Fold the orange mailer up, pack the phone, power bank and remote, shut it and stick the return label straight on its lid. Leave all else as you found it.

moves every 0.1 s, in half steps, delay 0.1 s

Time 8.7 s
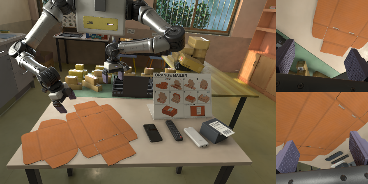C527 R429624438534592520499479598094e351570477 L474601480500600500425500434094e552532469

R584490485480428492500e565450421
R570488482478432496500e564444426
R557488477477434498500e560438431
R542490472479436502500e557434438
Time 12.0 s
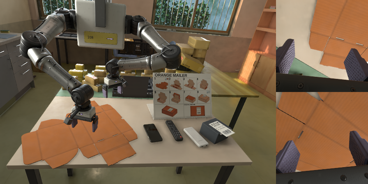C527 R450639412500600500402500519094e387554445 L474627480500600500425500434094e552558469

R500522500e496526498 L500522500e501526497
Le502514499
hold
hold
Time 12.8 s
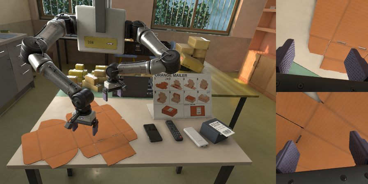C527 R450643412500600500402500519094e387559445 L474632479500600500424500434094e551564469

R496570505500498500460 L491610497500504500460e475558509
R498550501 L491602497500504500500e476554511
R498532497500500500500 L495572496500502500460e482540509
R499520498500502500460 L499540498500502500460
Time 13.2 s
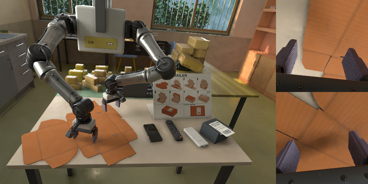C527 R449656412500600500402500518083e390567447 L472654479500600500423501437076e546575471

R503514501500500500460 L500522500498502501460
R501512502500500500460 L500518500498500501460
R497512502500500500460 L502510499500498500460
R497512502500500500462
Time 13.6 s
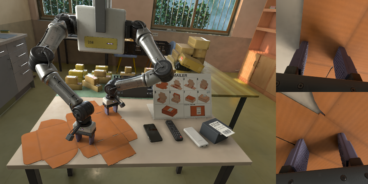C527 R450658411500600500402500518048e391568448 L472658478500600500422500437041e546577472

hold
hold
hold
hold
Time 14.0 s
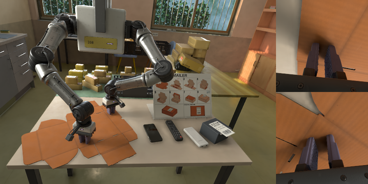C527 R450658411500600500402500518015e391568448 L472658478500600500422500437015e546577472

R476510504500516500500 L515508487500516500500
R456508503500532500500 L529508468500532500500
R447508504500538500500 L538508453500538500500
R447508507500538500500e457492500 L537506451500538500500e513460487
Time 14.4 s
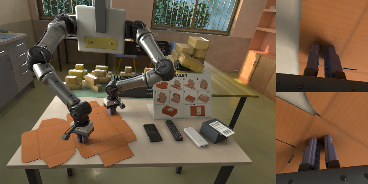C527 R445658411500600500406501533014e385567447 L476658474500600500414500449014e548572471

R449508510501538502500 L535506452500538500500e506462487
R450508515501540502500 L531506453500538500500e505466489
R453508520500540500500 L530506451500538500500
R455508523500538500500 L527506451500538500500e506484498
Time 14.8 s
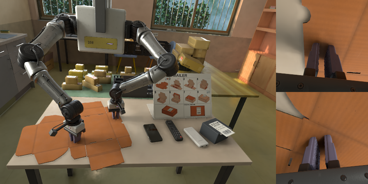C527 R435658413500600500419500558014e376565447 L482658464500600500403500476014e549564468

R457508526501538502500 L523506448500538500500e509496503
R460508530501538502500 L520506448500538500500
R465508533500538500500 L518506447500538500500
R467508537500538500500 L512506446500538500500
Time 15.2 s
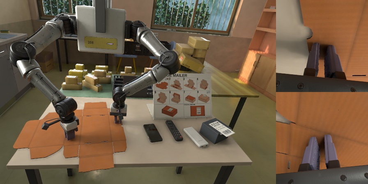C527 R427658417501600499438501579014e367564448 L487658453500600500400500504014e550561467

R471508539503540501500 L510506447500538500500
R475508541503540501500 L508506447500538500500
R478508543501538502500e474500508 L505506446500538500500e487508494
R481508544500538500500e475500509 L502506448500538500500e488514496
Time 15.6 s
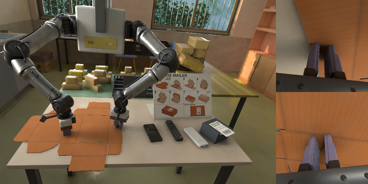C527 R422658424500600499463501593013e360564450 L490658441500600500405500532014e547560465

R485508546502538499500e475502509 L497506452500538500500
R489508548503538501500e477510513 L492506452500538500500
R493508550503538501500e480516513 L489506452500538500500
R497508550502540499500e482514512 L487506451500538500500
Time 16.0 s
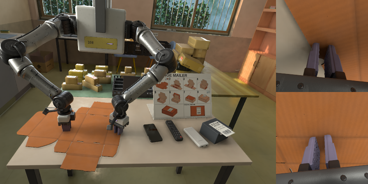C527 R419658433500600500491500600014e355565453 L489658430500600500418500558014e542560463

R502508549500538500500 L483506456500538500500
R505508550500538500500 L481506457500538500500
R508508552502540499500 L478506460500538500500
R510508551502538499500 L474506462500538500500
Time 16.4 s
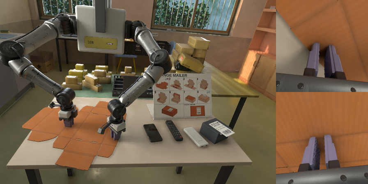C527 R420658442500600499519501598014e352568455 L486658419500600500438500578014e534562461

R513508549500538500500 L471506464500538500500
R517508551500540500500 L468506466500538500500
R522508550502538499500 L466506470500538500500
R525508548502538499500 L463506474500538500500
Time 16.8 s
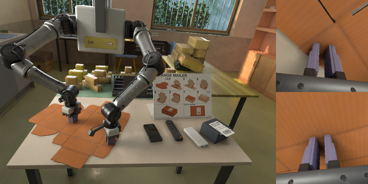C527 R423658451500600499546501589013e352573457 L480658410500600500463500593014e525565459

R526508545500538500500e514528507 L460506476500538500500
R530508545500538500500e518528505 L459506479500538500500
R531508542500538500500e520532508 L457506483500538500500
R531508539500536500500e518532509 L459506486500534500500
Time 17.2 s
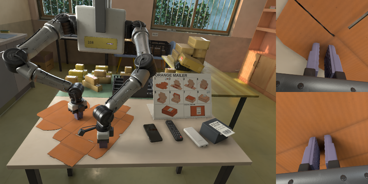C527 R428658460500600500569500572014e355578458 L471658405500600500490500600014e514568458

R521508527500524500500 L474506493500522500500
hold
L498506504
hold
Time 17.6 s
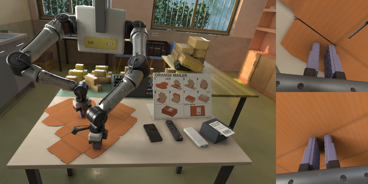C527 R432658463499600499579501562013e356581459 L467658403500600500504500600014e510569458

R501504504502498499500 L499502506500498500500
R501484494502492499500 L501484519500494500500
R501466483500482500500 L503466534500486500500e544456490
R502470463497472499500 L509468549500478500500
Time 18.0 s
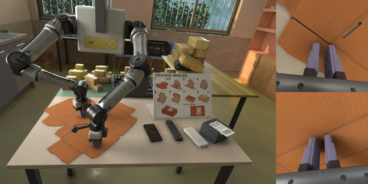C527 R432655462500600500574500567014e356578458 L467655407500600500499500600014e515565457

R500488454500466500500 L509486564500472500500
R500500457500464500500 L508500577500470500500
R501502458500464500500 L506502578500468500500
R500500454500464500500 L507500572500468500500e534484504
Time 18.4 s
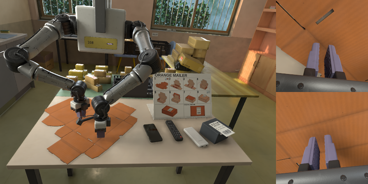C527 R432653453500600500554500584014e357573455 L468653422500600499477501597014e526560457

R499498452500464500500 L507498572501468502500e532486505
R500500457500464500500 L507500575503470501500e532492508
R501502458500464500500 L506502578502470499500e527498508
R500500457500464500500 L507502575502468499500e528502510
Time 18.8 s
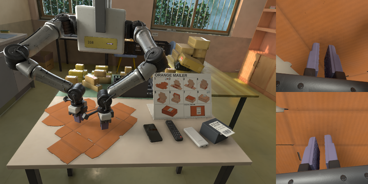C527 R432653443500600500529500596014e360569452 L470653438500600500455500589014e532558459

R500498454500462500500 L506500573500468500500e527506511
R500500454500462500500 L507500572500470500500e528510513
R502500456500464500500 L507502575500470500500e526514514
R500500457500464500500 L508502577502468499500e524518515
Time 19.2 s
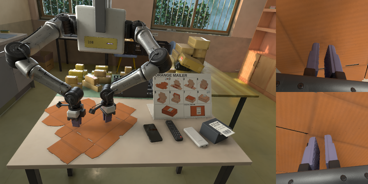C527 R432653433500600500501500600014e363566450 L471653455500600499436501577014e538560461

R500500457499464498500 L507500575503468501500e523522516
R500502454497464499500 L506500573500470500500e522528519
R500500454498462501500 L507502575500470500500e521530520
R500500457500462500500 L507500575500468500500e519530521
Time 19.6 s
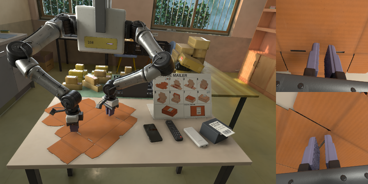C527 R432653423500600500474500596014e367564448 L473653471500600500420500559014e543566465

R500502457500464500500 L507502572500470500500e517534522
R499514460500468500500 L505514564500474500500e514540524
R500522468500474500500 L504524553500478500500e508540523
R501516483500484500500 L502516532500486500500
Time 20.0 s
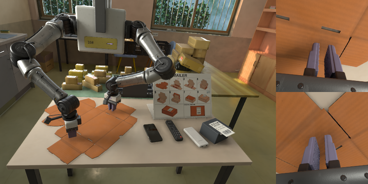C527 R432656414500600500451500587014e372566448 L474655485500600499409500542014e546574470

hold
hold
hold
R498510501 L500510500
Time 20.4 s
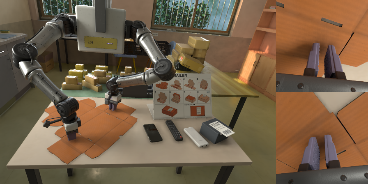C527 R432656413500600500449500586014e372566448 L474656486500600499408500540014e546575471

R498518501 L500518500
R498520501 L499518498
R496516501500502500500 L501516494501504502500
R477518501500514500500 L509518477500514500500
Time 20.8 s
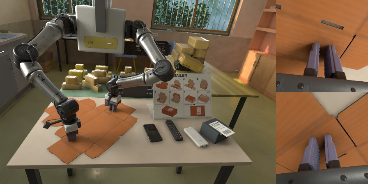C527 R432658414500600500449500586014e373567449 L474658486500600500409500541014e546576472

R453518502500528500500 L519518456499526498500
R438518508501534502500e456504510 L523518441500532500500
R433520516501536502500e453500510 L524518443500532500500e510476493
R443518526502536499500 L526518449499532498500e513488501
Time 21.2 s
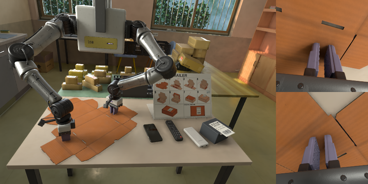C527 R422658413500600499470501595014e365566450 L478658476500600500419499559013e547569469

R446518534500538500500 L529518449499532498500e513488501
R449520539501538502500 L526518449500532500500e505484497
R452520544503538501500 L525518447500534500500e506488498
R461518550502538499500 L525518447500534500500e508498504
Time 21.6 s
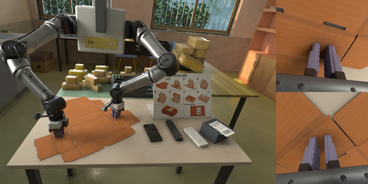C527 R413658418500600499497501600013e355565453 L483658465500600500436500577013e549565468

R466518557503538501500 L526518449500534500500e506496501
R472520562503536501500 L523518448500536500500
R477518563502536499500 L522518447500538500500e496498498
R485518568502536499500 L520518448500538500500e499508503
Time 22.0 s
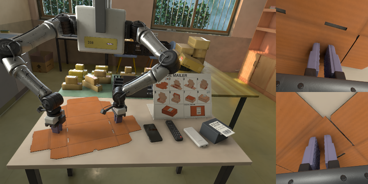C527 R408658428500600499524501597013e346565456 L487658453500600500459500591013e550562468

R492518570502534499500 L518518454500538500500e494506499
R496518570503532501500 L516518456500538500500
R499518566503530501500 L514518459500536500500
R501518548502520499500 L510518476500524500500
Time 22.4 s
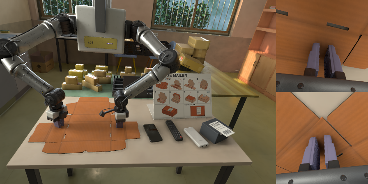C527 R407658439500600499546501589013e342567460 L490658443500600500485500599013e549560467

hold
hold
R499518517
R498514518502498499511 L506514506500502500510
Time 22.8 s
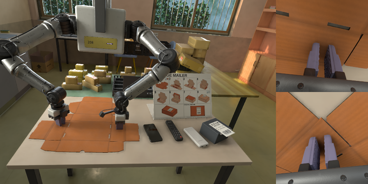C527 R407658441500600499549501587013e341567460 L490658442500600500488500599014e549560466

R489498527503490501500 L510498515
R476482533503480501500 L518480527499498498500
R469478533500472500500 L523478542
R462488530500466500500 L529488550500498500500
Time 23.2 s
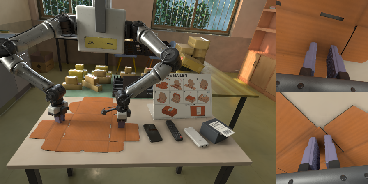C527 R402655447500600500537500593021e336564463 L493655448500600499488501599024e554558469

R458500535500462500500e468480517 L531500561501496502500e549512537
R460504541500462500500e471482517 L531504564e551518543
R464510536500464500500 L528512556500498500500
R470516527500470500500 L523518542500498500500
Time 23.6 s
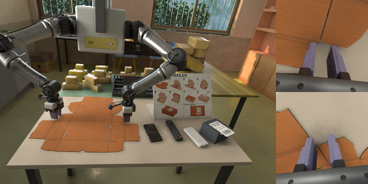C527 R394656454500600499509501600024e329561466 L500656461500600500486500599024e563560477

R481514515500482500500 L514514524
R494506506
hold
hold
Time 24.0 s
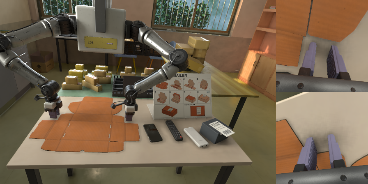C527 R392657456500600499501501600024e328561468 L502657464500600500485500599024e565562479

hold
hold
R503508501 L496508501
R506514501 L492514498
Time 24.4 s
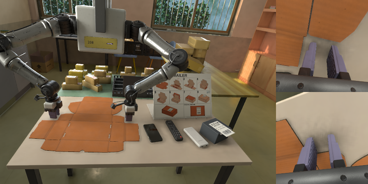C527 R392658456500600499501501600024e328562468 L501658464500600500485500599024e565562479

R514510503 L484510498
R518504502503502501500 L482504498502500499500
R516500502517502501500 L488500501517500501500
R516496502528498498500 L488494501529502504500
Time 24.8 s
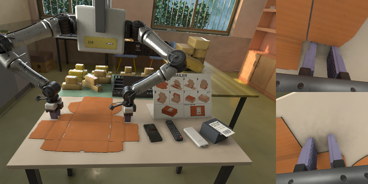C527 R393658457498600505502495600024e330562466 L500658463501600505485495599023e562562477

R517492501524484496500 L487490499523516506500
R519484499514470493500 L486484497513528508500
R521468498506472491500 L483468497506526508500
R522452497500480493500e501468490 L478452496500520507500
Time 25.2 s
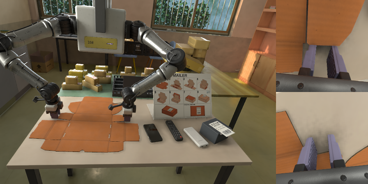C527 R394655456497599517487483598024e332559463 L499654463501599517500483599023e561559474

R536448500493488493500 L463448496492512506500
R549452501487494494500 L452452496485506503500
R560466503481498496500 L440468497479504502500e473492477
R567484503476500497500 L433486497477502501500e458502470
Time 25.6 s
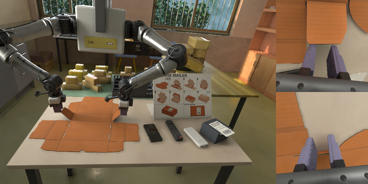C527 R402644456499600507481493598024e334554461 L490644462500600507506493600024e558554471

R573500504484500498500 L428500497
R577514506 L424514498496500501500
R574532503 L426532494
R567548503 L435546496
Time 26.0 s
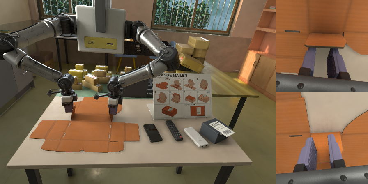C527 R418647457500600500481500598024e347561455 L475647461501600500506500600024e545560464

R548552504 L453550498
R527546504e535528495 L474546501
R511530502 L488530501
R500506500 L500508500498498501500
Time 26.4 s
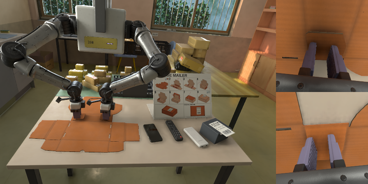C527 R425656458500600500482500598024e356567453 L468656461501600500506500600023e537567463

R481466501499512498500 L518466502498488501500
R461426500500524500500 L538426503500478500500
R451408487500528500500 L549408494500474500500e565438511
R449418471500524500500 L553418479500474500500e559436513
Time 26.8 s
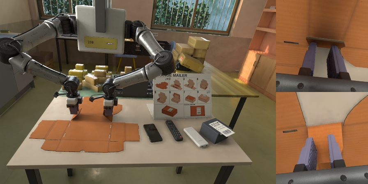C527 R418644457500600500495500600024e346560455 L474643461500600499492501600024e547559465

R454452442500514500500 L554452447502484499500
R456486414 L554484418
R458500398 L552500405
R460504397e496480498 L552504402
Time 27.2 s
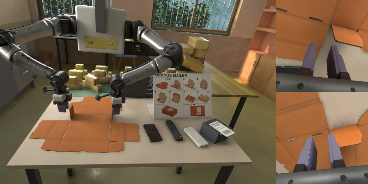C527 R409638440500600500502500600024e339553457 L486637445500600500485500599024e554552468

R461506399 L551508403
R461506399 L551506403
R461506399 L551506403e492498496
R462510400 L550510406e481506489
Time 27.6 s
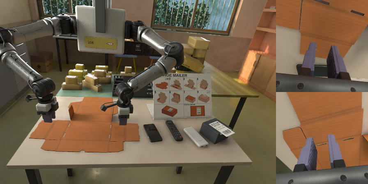C527 R400639418500600500502500600024e340552456 L497639424500600501485499599024e554552467

R468526409 L546528414e473522489
R473552424 L536552428e464540490
R484582458 L518580459e456556491
R497594488 L501594487
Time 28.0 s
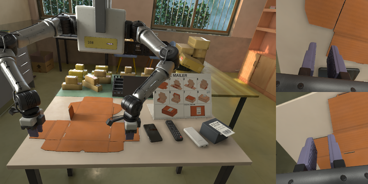C527 R395649402500600500502500600024e349559453 L505649408500600501485499599024e546560465

R502564503 L497566502
R502524503
hold
L499500498
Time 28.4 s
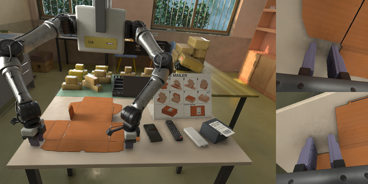C527 R395657401500600500502500600024e352565454 L505657408500600500485500599024e542565465

hold
hold
L498502501
R500500500 L498502501
